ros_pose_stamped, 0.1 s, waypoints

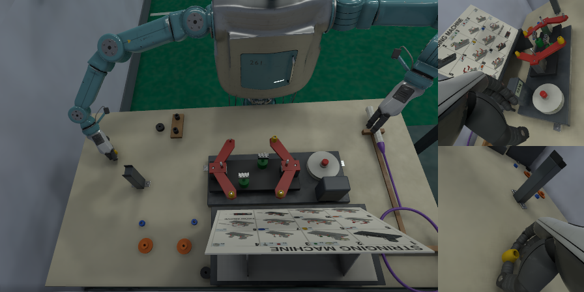R 366 -649 -3, 0 0 -100, 87 50 0, 6, tips 18 32 106, 18 62 107, 6 44 67. L 427 300 264, 0 0 -100, -73 69 0, 40, tips 15 -19 124, 24 -74 125, 6 -74 125. Base. Camera 868 -117 972, -47 -8 -88, 0 100 -9
right_pose: {position: {x: 0.3658, y: -0.6486, z: -0.0033}, orientation: {x: -0.501, y: -0.865, z: 0.001, w: 0.001}}
right_gripper: {position: 0.0062}
right_thumb: {thumb_x: 0.0179, thumb_y: 0.0316, thumb_z: 0.1058}
right_index: {index_x: 0.0179, index_y: 0.0620, index_z: 0.1074}
right_middle: {middle_x: 0.0064, middle_y: 0.0436, middle_z: 0.0667}
left_pose: {position: {x: 0.4270, y: 0.2999, z: 0.2641}, orientation: {x: -0.396, y: 0.918, z: -0.001, w: 0.001}}
left_gripper: {position: 0.0400}
left_thumb: {thumb_x: 0.0153, thumb_y: -0.0191, thumb_z: 0.1241}
left_index: {index_x: 0.0237, index_y: -0.0739, index_z: 0.1255}
left_middle: {middle_x: 0.0065, middle_y: -0.0744, middle_z: 0.1254}
base: {forward: 0.0000, left: 0.0000, turn_left: 0.000}

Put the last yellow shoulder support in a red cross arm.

right_pose: {position: {x: 0.3676, y: -0.6320, z: 0.0249}, orientation: {x: -0.502, y: -0.865, z: 0.001, w: 0.000}}
right_gripper: {position: 0.0033}
right_thumb: {thumb_x: 0.0180, thumb_y: 0.0340, thumb_z: 0.1049}
right_index: {index_x: 0.0183, index_y: 0.0602, index_z: 0.1068}
right_middle: {middle_x: 0.0064, middle_y: 0.0446, middle_z: 0.0657}
left_pose: {position: {x: 0.4269, y: 0.2999, z: 0.2642}, orientation: {x: -0.395, y: 0.919, z: 0.002, w: 0.000}}
left_gripper: {position: 0.0403}
left_thumb: {thumb_x: 0.0154, thumb_y: -0.0189, thumb_z: 0.1241}
left_index: {index_x: 0.0237, index_y: -0.0742, index_z: 0.1253}
left_middle: {middle_x: 0.0065, middle_y: -0.0742, middle_z: 0.1256}
base: {forward: 0.0006, left: -0.0003, turn_left: 0.001}
